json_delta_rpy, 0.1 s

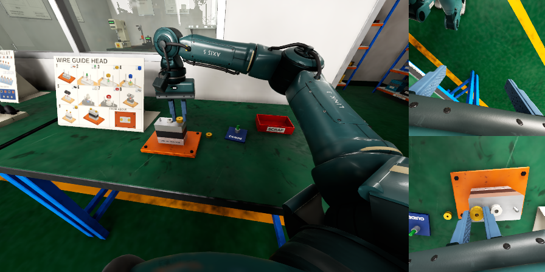R 506 -158 117, 0 0 -100, 46 89 0, 23. L 265 387 240, 0 0 -100, 0 100 0, 110. Base. Head -28 37. Camera 106 -41 345, 70 -37 -60, -47 -88 0

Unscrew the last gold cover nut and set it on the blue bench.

{"right": {"rotation": {"roll": 0.1, "pitch": 0.0, "yaw": 12.9}, "grip": 0.00}}
